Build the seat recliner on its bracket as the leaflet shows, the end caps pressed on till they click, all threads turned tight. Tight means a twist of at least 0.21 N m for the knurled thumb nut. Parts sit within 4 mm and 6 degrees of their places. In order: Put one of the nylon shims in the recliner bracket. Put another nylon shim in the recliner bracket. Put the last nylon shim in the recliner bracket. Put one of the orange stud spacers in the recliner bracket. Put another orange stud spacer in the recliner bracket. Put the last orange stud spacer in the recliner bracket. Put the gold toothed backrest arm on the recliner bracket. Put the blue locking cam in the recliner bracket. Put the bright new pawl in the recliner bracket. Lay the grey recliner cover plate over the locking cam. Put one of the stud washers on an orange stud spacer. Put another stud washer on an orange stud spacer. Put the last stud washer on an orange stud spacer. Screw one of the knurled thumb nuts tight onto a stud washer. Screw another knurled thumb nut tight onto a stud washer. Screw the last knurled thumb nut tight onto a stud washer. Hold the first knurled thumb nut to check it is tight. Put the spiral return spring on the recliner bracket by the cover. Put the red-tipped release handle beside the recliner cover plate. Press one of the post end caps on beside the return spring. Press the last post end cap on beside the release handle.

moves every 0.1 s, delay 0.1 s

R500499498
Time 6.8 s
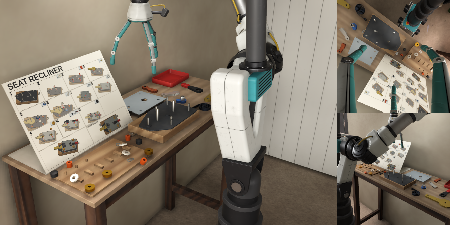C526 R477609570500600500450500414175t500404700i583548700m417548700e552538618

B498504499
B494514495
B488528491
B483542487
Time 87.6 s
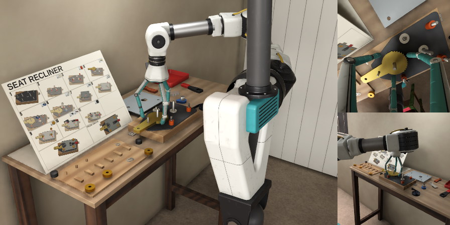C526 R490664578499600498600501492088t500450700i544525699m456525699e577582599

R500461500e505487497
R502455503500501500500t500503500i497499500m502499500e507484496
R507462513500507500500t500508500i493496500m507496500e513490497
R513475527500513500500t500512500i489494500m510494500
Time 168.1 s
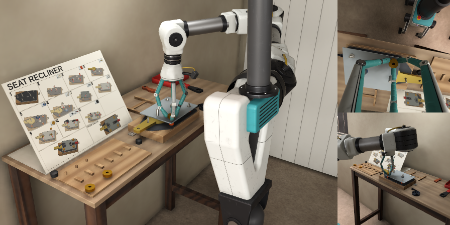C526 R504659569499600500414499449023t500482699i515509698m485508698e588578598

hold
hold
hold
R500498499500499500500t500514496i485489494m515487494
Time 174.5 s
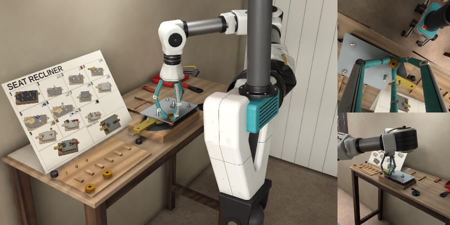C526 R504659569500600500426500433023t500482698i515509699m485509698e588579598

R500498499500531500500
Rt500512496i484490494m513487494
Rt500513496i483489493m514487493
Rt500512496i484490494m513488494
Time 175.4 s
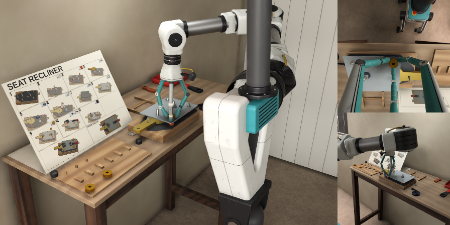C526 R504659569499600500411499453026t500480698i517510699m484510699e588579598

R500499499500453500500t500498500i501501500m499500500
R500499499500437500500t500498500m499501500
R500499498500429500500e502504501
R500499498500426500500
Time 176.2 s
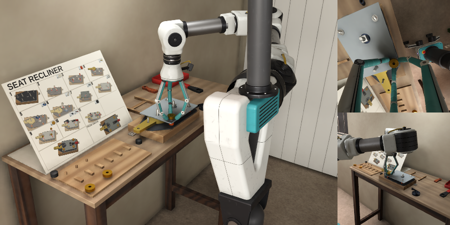C526 R504659570500600500532500405030t500479699i518511699m482511699e587580598

R500499498500424500500e500504500
R500499498500424500500t500498501m498501501
R501499498500424500500t500498501
R500498498500424500500e503505501
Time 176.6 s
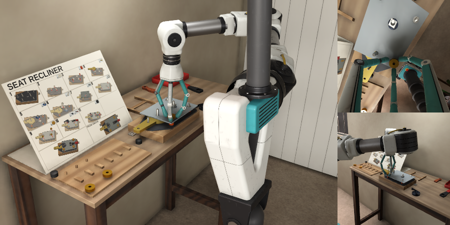C526 R504659569501600500592499460035t500476699i520512699m480512700e587582598

R500499499500424500500m499500500
R500499499500424500500e502502500
R500499498500424500500
R500498498500424500500
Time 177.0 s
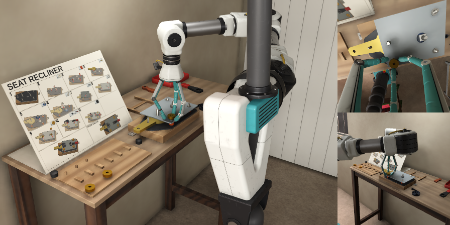C526 R504659570501600500591499541035t500476699i521512699m479512700e587582599

R501499498500424500500
R501499499500424500500e504505500
R501499499501424500500
R500498499500424500500
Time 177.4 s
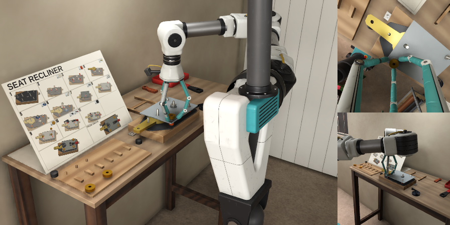C526 R504659570500600501530499595035t500476699i521512699m479512700e587583599

R500498498500424500500e505503500
R500499498500424500500
R500499498500424500500
R501499498500424500500
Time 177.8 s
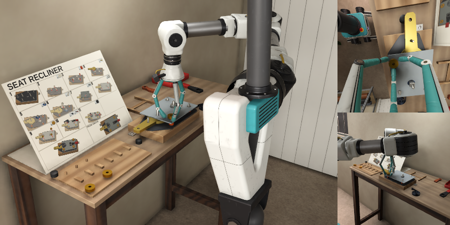C526 R504659569499600501450499586035t500476699i521512699m479512700e588584599

R500499499500424500500t500503500i498499500m503498500e505504500
R500499499500424500500t500505500i496498500m505497500
R500499499500428500500t500505500
R500499499501448500500t500504499i495497499m505497499
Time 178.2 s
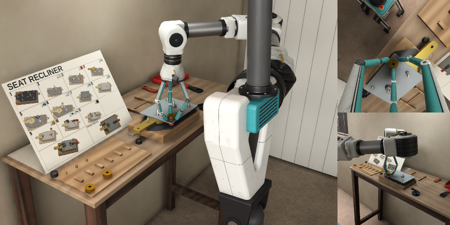C526 R504659569499600500402499521028t500480700i517510699m482510700e588586599

R500499499501475500500t500510497i488493496m513493496
R500498499501512500500t500517494i480488492m522489491e502498499
R500498498500543500500t500518494i479488492m522489491
R500498499500563500500t500515495i481491493m519489492
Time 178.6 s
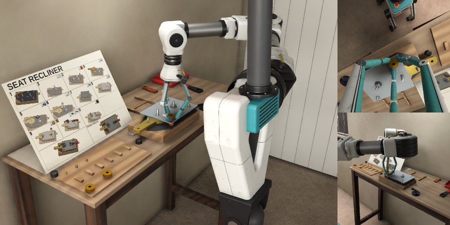C526 R504660570499600501401499516023t500482699i516507699m485510699e588585599

R500498498500571500500t500509498i486497496m510491496e501497499
R500498498500574500500i487497496
R500498498500575500500t500508498i487497496m510491496
R500498499500576501500e503499499
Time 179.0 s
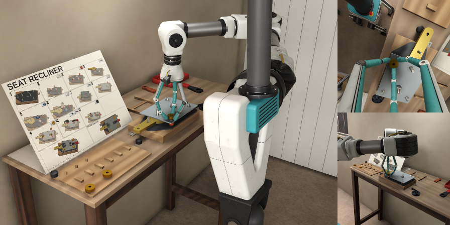C526 R504660569500600501442499582024t500482699i516508699m484510699e587585599

R500499499500576501500i489497496m510492496
R500499498500576500500t500507498i489497497m509493497
R500499498500576500500i490498497e500497499
R500498498500576500500i489497497m510492496
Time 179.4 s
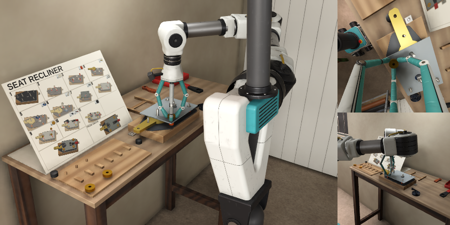C526 R504660570500600501522499598024t500482699i516509699m484510699e587584599

R500498498500576500500
R501499499500576500500e502499499
R501499499500576500500
R500498498501577500500t500509497i487495495m511491495
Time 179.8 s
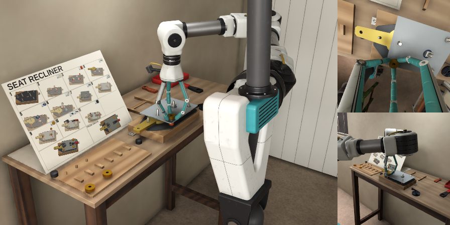C526 R504660570501600500587499549024t500482699i516509699m484509699e587583599

R500498498501577500500t500506498i490497497m508493497e504497500
R500499498500576500500t500508498i488497496m510492496
R500498498500576500500t500511497i484495495m513489495
R500499498500576500500t500510497e504497499
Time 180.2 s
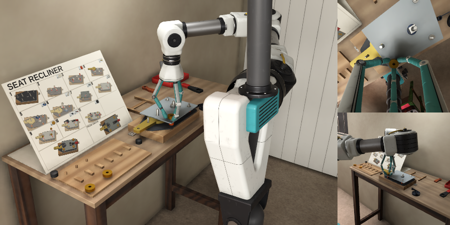C526 R504660570501600500595499468024t500482699i516509699m484509699e587582598

R500498498500576500500t500512496i482494494m515489494
R500498498500576500500t500513496i481493493m516488493
R500498498500576500500t500512496
R500498498500576501500e505497498
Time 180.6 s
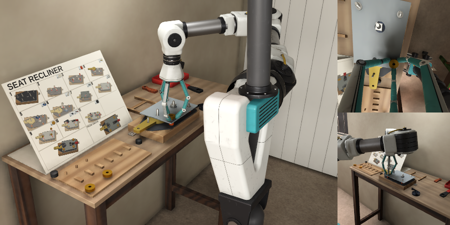C526 R504660570501600499540499408023t500482699i515509699m484509699e587581598

R500498497501576501500
R500498498501576500500t500514496i480493493m518487493
R499498498500576500500t500514495m518487492
R499498498500576500500t500515495i479492492m519487492e503497499
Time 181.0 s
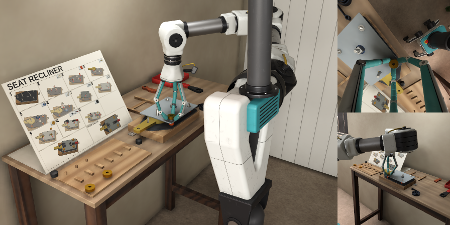C526 R504660570500600500459500409023t500482699i515509699m484509699e588580598

R499498498500573501500
R499498498500553501500m520487492
R499498498500531500500m520486491
hold
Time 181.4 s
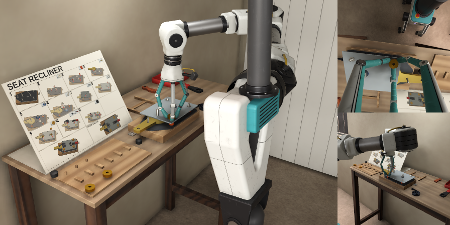C526 R504660569499600500413499452023t500482699i515508698m484509699e588579598

R499498499
hold
hold
R499498499500499501500t500512496i483494494m516490494
R499498499500494501500t500504499i494498498m505496498
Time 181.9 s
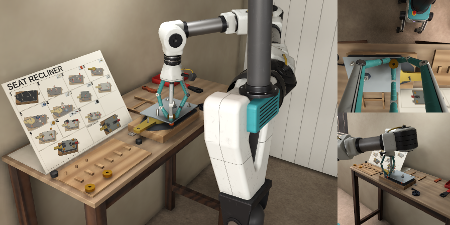C526 R504660569500600500411500455023t500482699i515508698m484509699e588579598

R499498499500476501500t500499500i501500500m499500500
R500498499501456500500t500499500i501501500m499501500
R500498499501440500500t500499500i502501500m499502500e501504500
R500499499501432500500t500499500i502501500m498502500
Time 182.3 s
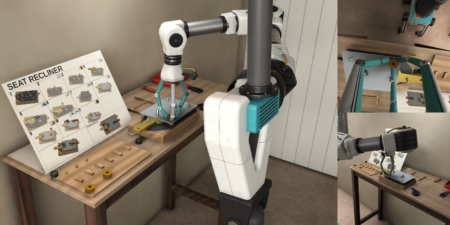C526 R504660570499600500427499432027t500479699i517510699m482509699e588580598

R500499498500430500500t500498500i502501500
R500499498500429500500t500499500e503505501
R500499499500429500500
R500499499501429500500t500499500i501501500m499501500
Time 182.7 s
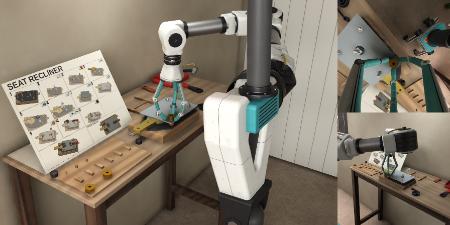C526 R504660569500600499494499400032t500478699i519511699m480511699e588580598

R501499499501429500500i502501500e501504500
R500499499501429500500t500498500m499501500
R500498498500429499500
R500498498500429499500e501503501
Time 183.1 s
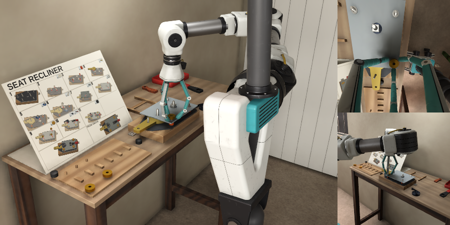C526 R504660570500600500566500425035t500476699i521512699m479512699e587581598

R500499498500429500500
R500499498500429500500
R501499498500429500500e502504500
R500499499500429500500
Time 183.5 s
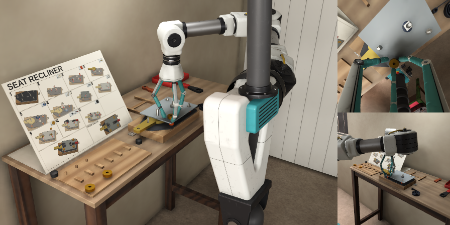C526 R504660569501600500600499494035t500476699i521512699m479512699e587582599

R500499499500429500500
R500499499500429500500e503503500
R501499498500429500500
R501499498500429500500
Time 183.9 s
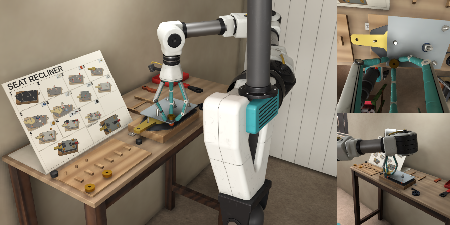C526 R504660570501600500575499566035t500476699i521512699m479512699e587583599

R500498498500429500500
R500499499500429500500e504503500
R500499499500429500500
R501499498500429500500
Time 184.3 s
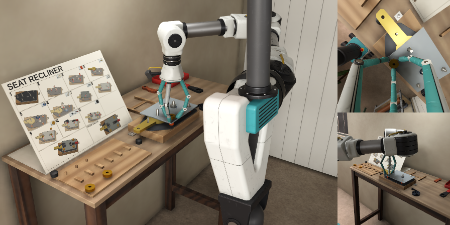C526 R504660570500600501507499600035t500476699i521512699m479512699e587584599

R501499498500429500500
R501499499500429500500t500502500i499499500m502499500e506505500
R500498499500429500500t500504500i497498500m504498500
R500498498500433500500
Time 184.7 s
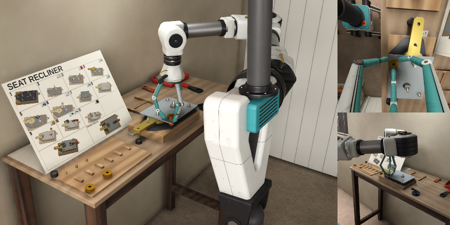C526 R504660570499600501435499576034t500477699i520511699m480511699e588585599

R500498498500452500500t500504500i497499500m504498500
R500499499500477500500t500503501i497499501m500501500
R500499499501512500500t500503499i496498499m505497498e504499500
R500499499501541500500t500508497i488493496m513492495
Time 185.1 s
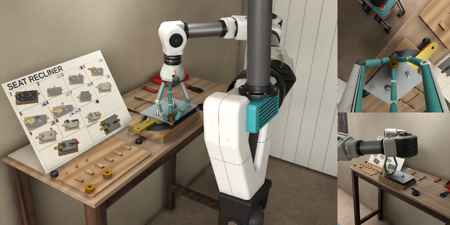C526 R504660569499600500407499537027t500481700i517510700m482510700e588586599

R500499498500560500500t500511495i485492494m516491494
R500499498500568500500t500513496i483492494m516490494e501497499
R500499498500571500500m515489494
R500498498500572500500
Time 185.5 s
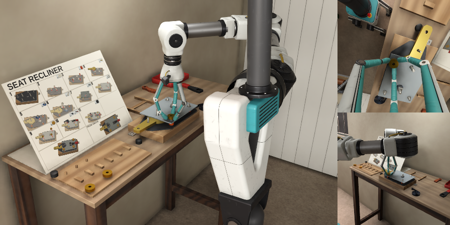C526 R504660570500600501446499584024t500482698i516509699m485510699e587584599

R500498498500572500500i484491494e501497499
R500499498500573501500t500511496
R500499498501573500500
R500499498501571500500
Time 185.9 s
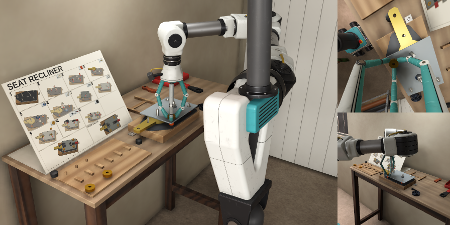C526 R504660570500600501522499598023t500482698i516509699m485510699e587583599

R500498498500562500500m514487495e502497499
R500498498500552501500
R500498499500544501500t500512496i481493493m513484494
R499498499500538501500t500515496i477493492m514482493
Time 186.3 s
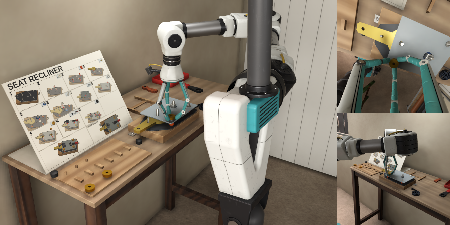C526 R504660569501600501578499563023t500482698i518506699m488512699e587582599

R499498499500527500500t500517494i473493490m515479491
R499498499500516500500t500518494i472493489m516478490
Rm515477490
Rm515476490
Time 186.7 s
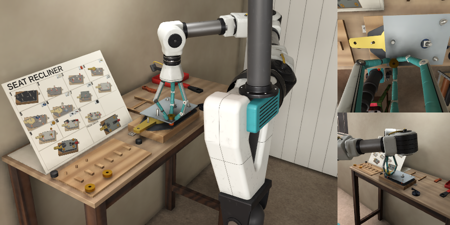C526 R504660569501600500592499539023t500482698i517506698m488512698e587583599

Ri472494490m514475491
hold
R499498499501502500500t501517494i471495489m514474490
R499498499501511500500
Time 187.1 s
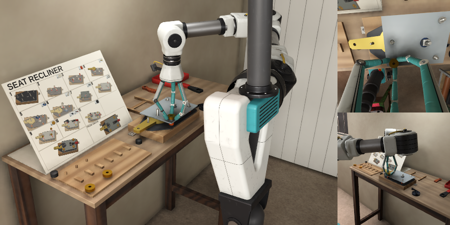C526 R504660569501600500593499538023t500482698i517506698m488512699e587583599

R499498499500522500500t501517494i471496489m513473490
R499498499500530501500
R499498499500533501500t501517494i472495490m512472490e504500499
R499498499500525501500
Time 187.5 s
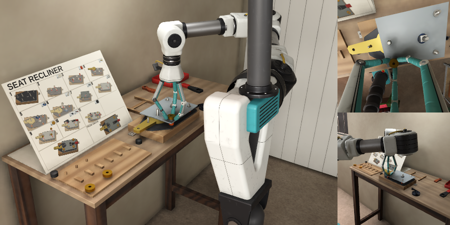C526 R504660569501600500599499517023t500482698i516507698m488512699e587583599

hold
Rt501517495m519486492
R504499496500503499500t501511497i474490489m516509497
Rt501509497i478490491m514510498
